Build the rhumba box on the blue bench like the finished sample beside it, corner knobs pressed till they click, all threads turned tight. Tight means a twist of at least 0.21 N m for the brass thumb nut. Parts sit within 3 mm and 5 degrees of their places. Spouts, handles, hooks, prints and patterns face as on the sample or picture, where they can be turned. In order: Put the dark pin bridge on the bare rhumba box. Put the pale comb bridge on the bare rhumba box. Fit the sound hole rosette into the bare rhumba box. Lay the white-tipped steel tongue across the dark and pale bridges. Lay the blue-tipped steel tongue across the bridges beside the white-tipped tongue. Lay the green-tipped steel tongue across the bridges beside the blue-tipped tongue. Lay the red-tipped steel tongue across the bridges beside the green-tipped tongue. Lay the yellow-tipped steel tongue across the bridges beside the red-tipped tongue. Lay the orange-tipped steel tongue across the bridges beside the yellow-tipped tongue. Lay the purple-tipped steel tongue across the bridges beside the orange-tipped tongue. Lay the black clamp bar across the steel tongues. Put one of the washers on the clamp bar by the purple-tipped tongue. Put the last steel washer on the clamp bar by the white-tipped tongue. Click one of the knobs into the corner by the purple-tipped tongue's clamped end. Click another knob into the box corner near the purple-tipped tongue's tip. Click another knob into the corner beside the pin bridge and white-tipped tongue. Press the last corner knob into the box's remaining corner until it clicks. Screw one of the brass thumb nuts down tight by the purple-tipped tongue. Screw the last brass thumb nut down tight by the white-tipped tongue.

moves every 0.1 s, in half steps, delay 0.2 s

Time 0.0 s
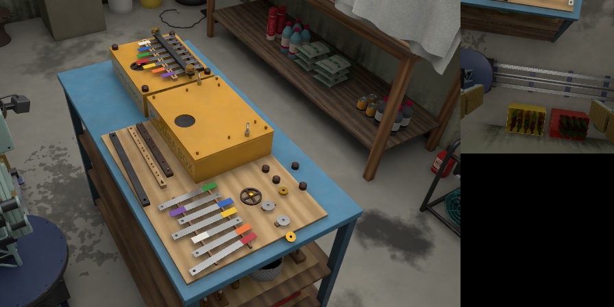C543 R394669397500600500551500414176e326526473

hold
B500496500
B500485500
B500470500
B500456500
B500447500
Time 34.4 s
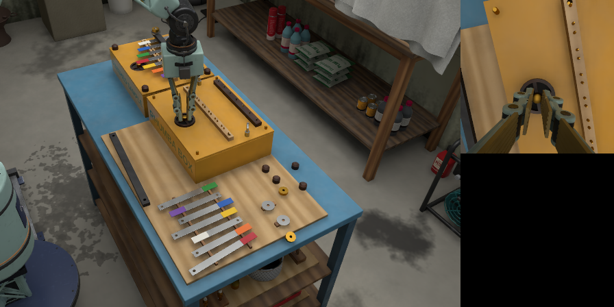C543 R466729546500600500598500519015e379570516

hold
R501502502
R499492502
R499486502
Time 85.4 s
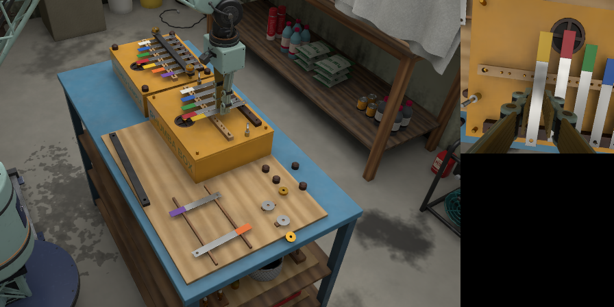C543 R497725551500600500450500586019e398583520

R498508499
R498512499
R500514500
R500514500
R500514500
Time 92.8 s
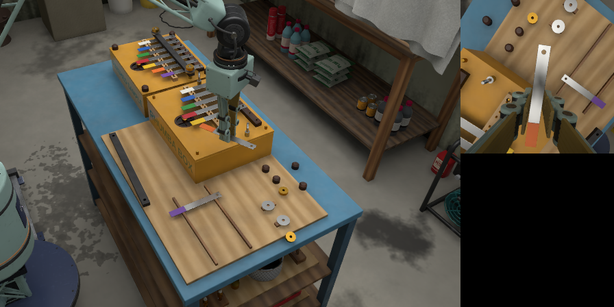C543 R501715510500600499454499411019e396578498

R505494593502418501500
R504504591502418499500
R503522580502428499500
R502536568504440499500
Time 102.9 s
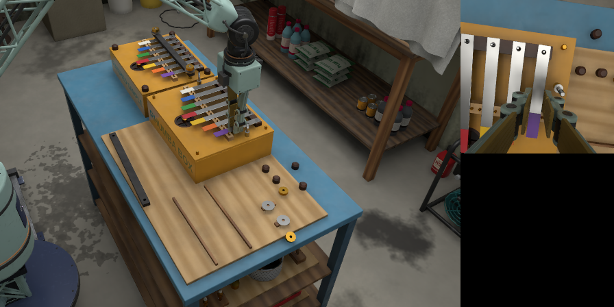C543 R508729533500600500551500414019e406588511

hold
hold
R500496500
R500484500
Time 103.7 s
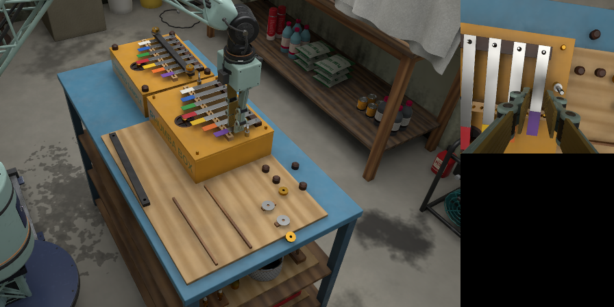C543 R507726533500600500551500414027e405587511

R396478481500448500500
R380494477499442502500
R375502475499440502511
R375514475499438504500
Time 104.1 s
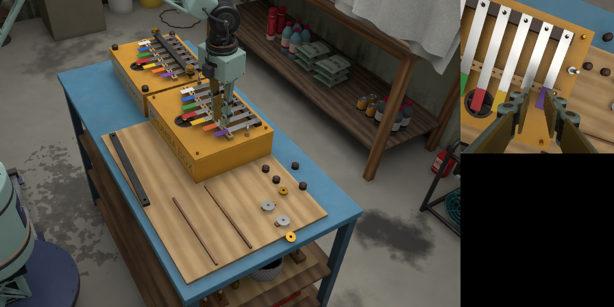C543 R496720530501600500568499426027e391576508

R375518475499438504500
R378526476499440504500
R378530476499440504500
R380536475497440505500
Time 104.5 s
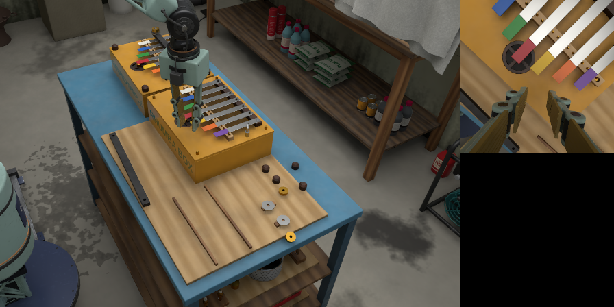C543 R467721525502600500594498467038e373565505

R382544477497442505500
R389552479499446504500
R398556478499450504500
R415558482499460504500
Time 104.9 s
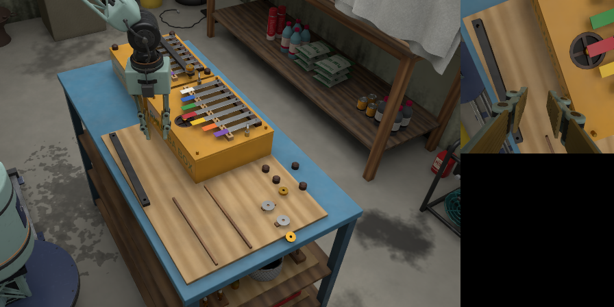C543 R442729520502600500600498509038e360559502

R435558486499468504500
R455556490499478504500
R472550496499486504500
R487536498
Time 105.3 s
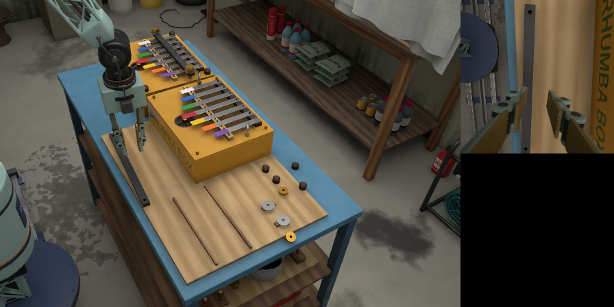C543 R424741516502600500592498539038e358559501

R496522499
R498510499
R500506500
hold
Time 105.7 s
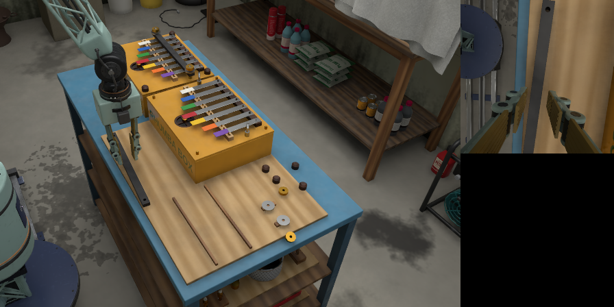C543 R421748515500600500589500545038e364561503

hold
R500518500
R499536498
R500544500500498500500
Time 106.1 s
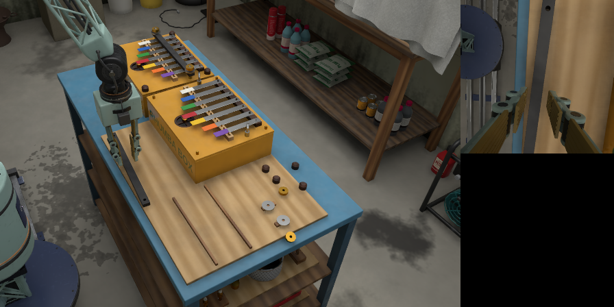C543 R421749515500600500590500544038e365561503

R500532500
R500518500
R499506498500500500479
R500500500
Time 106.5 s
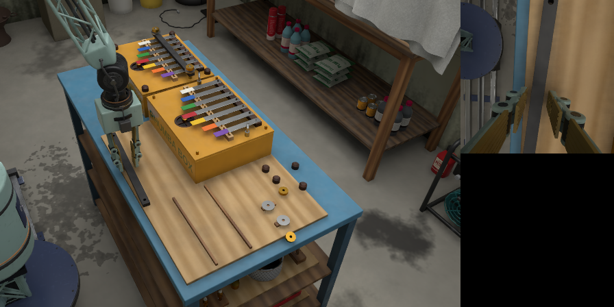C543 R421757515500600500589500545038e372565505

hold
hold
hold
hold
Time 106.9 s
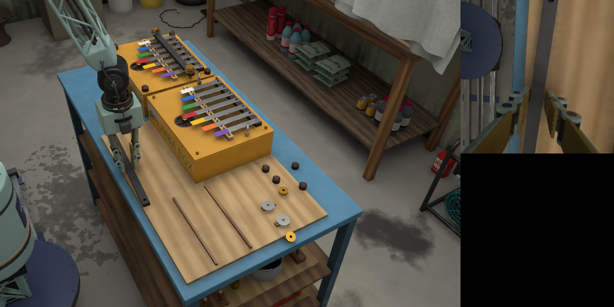C543 R421757515500600500589500545029e373565505

R500498500499500498493
R500484500
R502466501500500500504
R513442509
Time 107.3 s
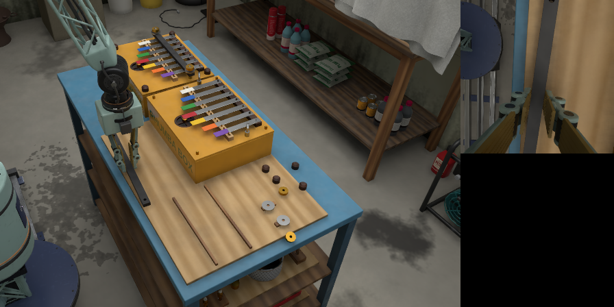C543 R421757515500600500589500545022e373565505

R531424520
R552414535
R572414545500498500500
R585422554
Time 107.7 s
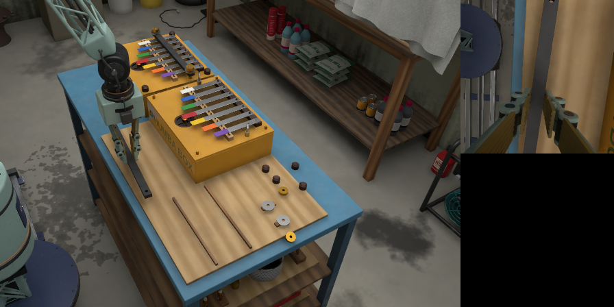C543 R423747517500600500589500545022e364561503

R591428558
R596436561501498498500
R601440564501496498500
R603446565
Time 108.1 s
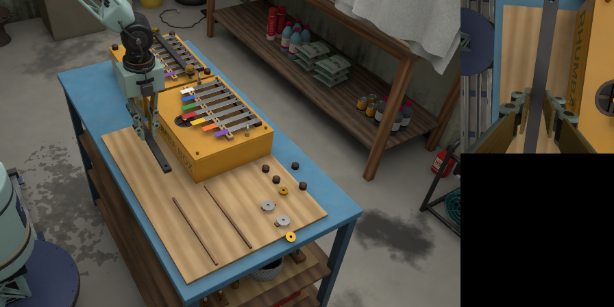C543 R439730527499600499589501546022e361560506

R605452565
R604456567503498497500
R606462568503496497500
R608468568
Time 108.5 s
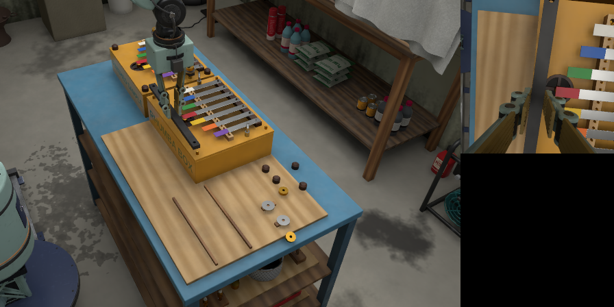C543 R459718540498600499588502547022e370565511

R606476567
R596488561503498495500
R585500554503496495500
R566512541
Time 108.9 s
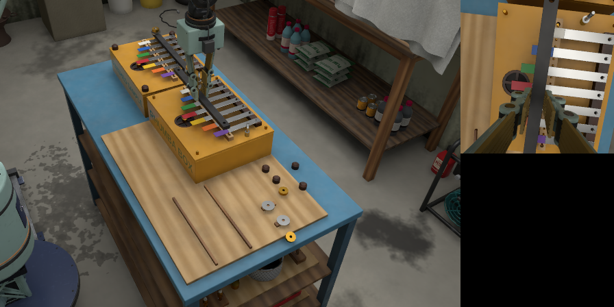C543 R481711554498600499587502549022e383573519

R551522531
R528524517
R513522509
hold
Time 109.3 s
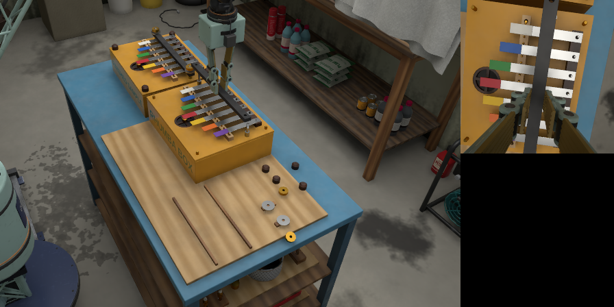C543 R495713563499600499586502550022e394582525

R500504500
hold
hold
R500504500
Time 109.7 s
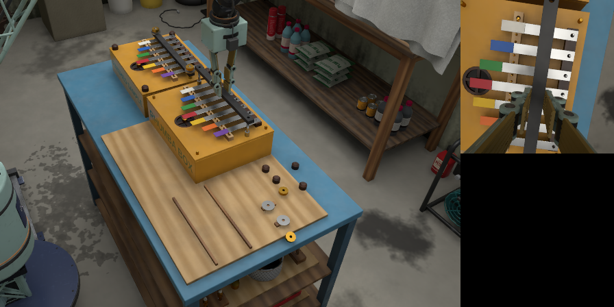C543 R496716564500600500586500550022e396583525

R501508498
R501512498
R502512499
R500518500
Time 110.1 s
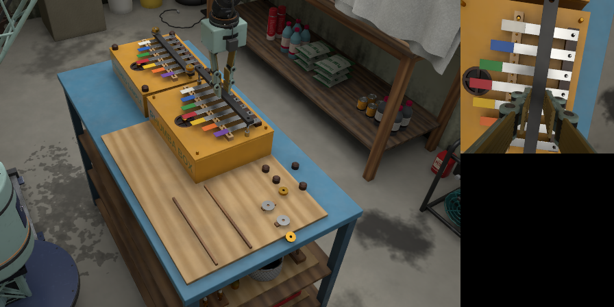C543 R496716564500600500586500550022e396583525

R500524500
R500530500
R500530500
R500528500
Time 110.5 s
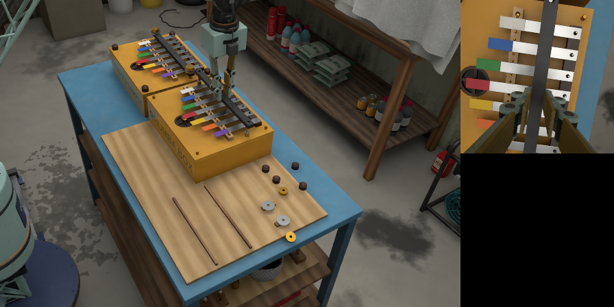C543 R496720563500600500586500551022e397584525

R501524498498500499500
R501518498
R500516500
hold
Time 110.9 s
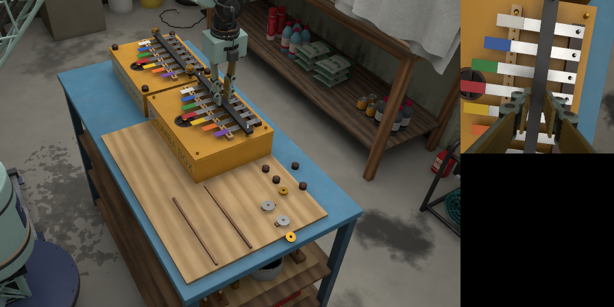C543 R496724563499600502586500551023e399585525

hold
R500502500
R500488500
R500472500
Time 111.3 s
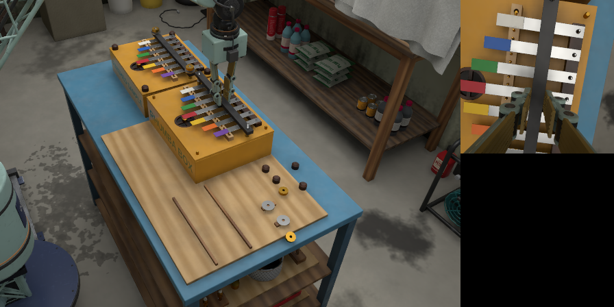C543 R496724563499600502586500551022e399585525

R500460500
R500460500
R500468500
R500482500
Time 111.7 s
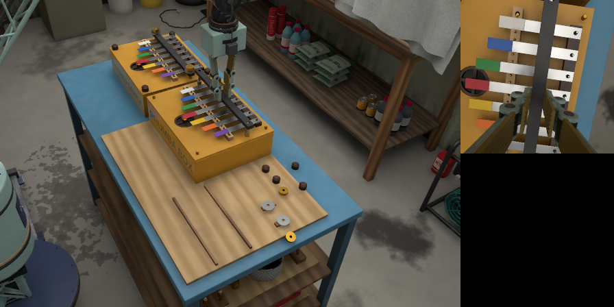C543 R496719564501600500586500551022e397584526

hold
hold
R500498500
hold
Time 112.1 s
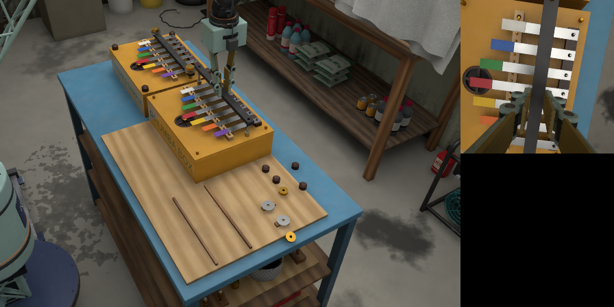C543 R496716563500600500586500551022e396583525

hold
R508496485
R517494472
R518496470
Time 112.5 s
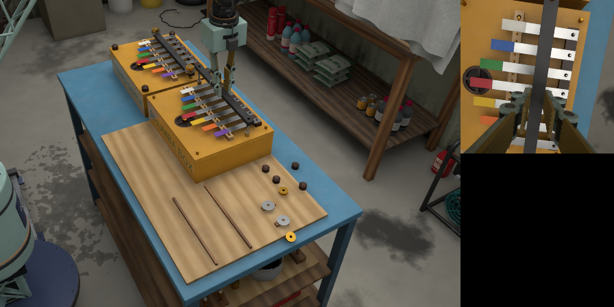C543 R496716563500600500586500551022e396583525

R514504477
hold
hold
hold
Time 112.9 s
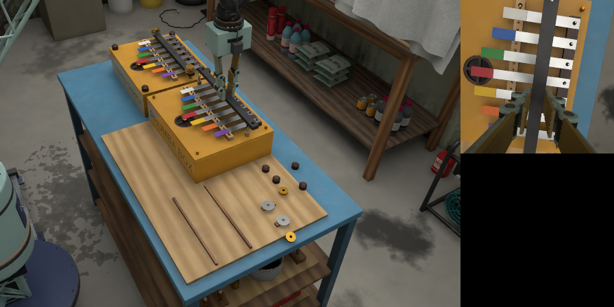C543 R500715558500600500586500551022e397583522

hold
R499504498
R499508498
R500512500
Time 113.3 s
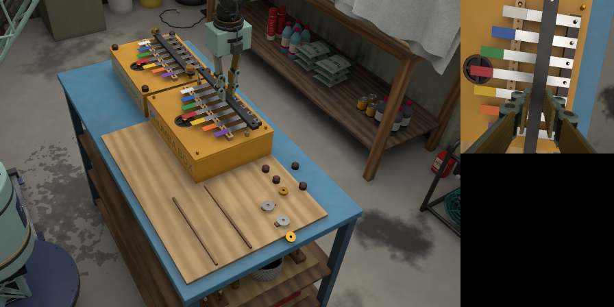C543 R500716558500600500586500551022e397583522

R500514500
R501520502
R500526500
R500536500
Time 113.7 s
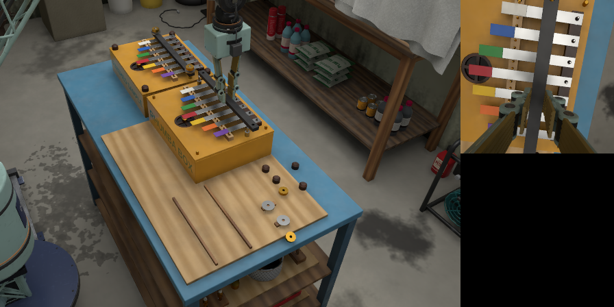C543 R500718558502600498586500551022e398584523

R500540500
R500536500
R498538501
hold
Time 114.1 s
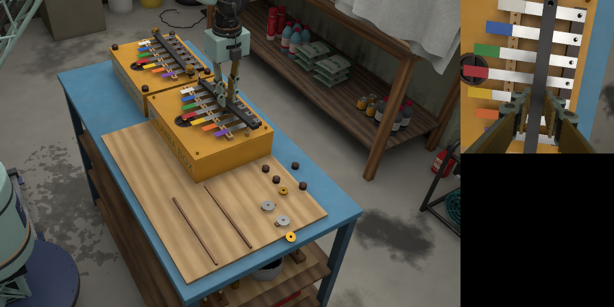C543 R500721558502600498586499550023e399585524

hold
R500530500
R500518500
R500504500506500505500
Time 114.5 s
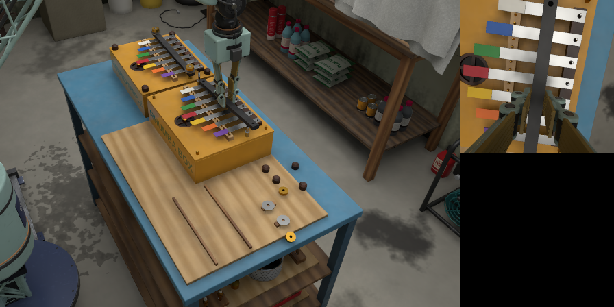C543 R500722558502600498586499550022e399585524

R500488500508500506500
R499474498511500507500
R501468496512500507500
R500474500510500505500
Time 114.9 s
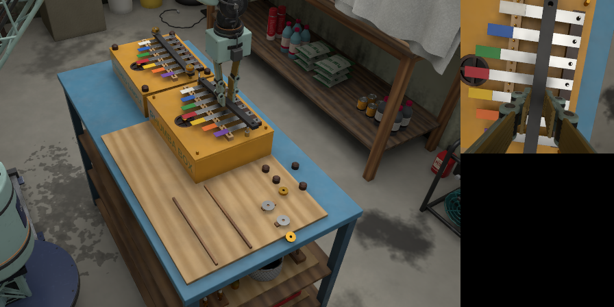C543 R500720558499600501586500551022e399585523

R499482502507500504500
R493490512503500503500
R489494520
R487500525
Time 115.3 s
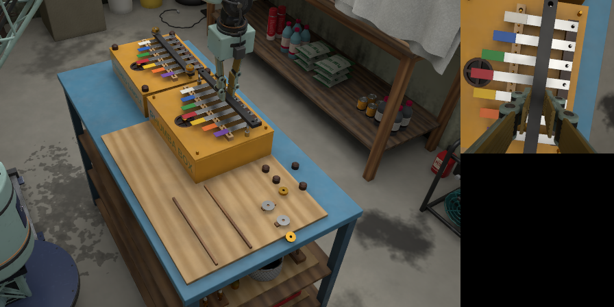C543 R500715558496600507586500551022e400584519

R486502523
R490502516
R496502507
hold
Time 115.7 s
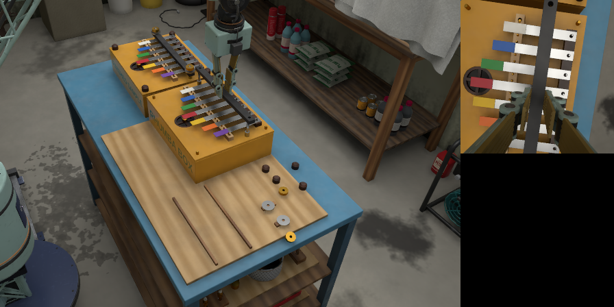C543 R497715563496600507586500551022e398584522

hold
R498504501502500501500
R498508501504498501500
hold
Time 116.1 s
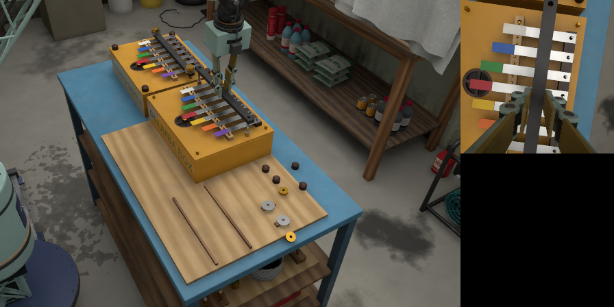C543 R497716563495600508586500551022e398584522

hold
hold
hold
R500504500498500501500
R500508500
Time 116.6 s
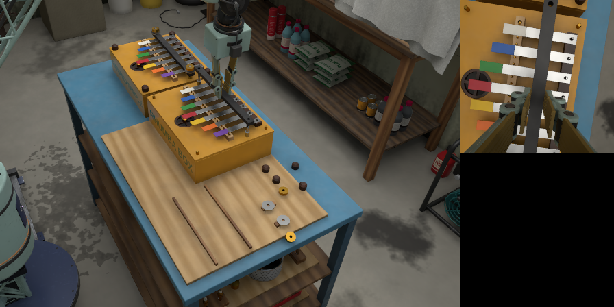C543 R497717563495599509586500551022e399584521

R500512500498502499500
R500512500
R500514500
R502516499
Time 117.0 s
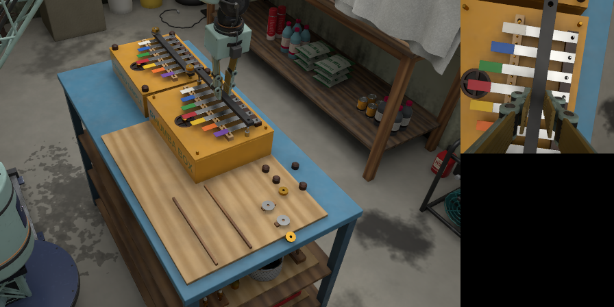C543 R497718563495600508586500551022e399585522

R502516499501500502500
R500516500
R500516500
R499514498499500498500
